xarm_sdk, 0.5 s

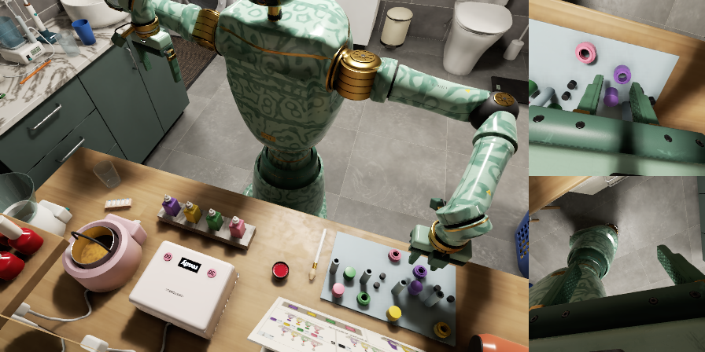R 289 -281 284, 0 0 -100, 0 -100 0, 110. L 351 569 70, -1 0 -100, -21 98 0, 39. Base. Camera 792 431 805, -50 -36 -79, -54 84 -4
right.set_servo_cartesian([288.8, -280.7, 284.3, -180.0, 0.1, 0.0])
right.set_gripper_position(850)
left.set_servo_cartesian([350.6, 569.3, 70.3, 179.8, -0.5, -167.8])
left.set_gripper_position(303)
base.move(0.0, 0.0, 0.0)

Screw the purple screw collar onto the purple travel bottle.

right.set_servo_cartesian([288.8, -281.1, 284.2, -180.0, 0.1, 0.0])
left.set_servo_cartesian([346.8, 579.6, 59.3, 179.4, -0.2, -167.8])
base.move(0.2, -0.2, 0.0)
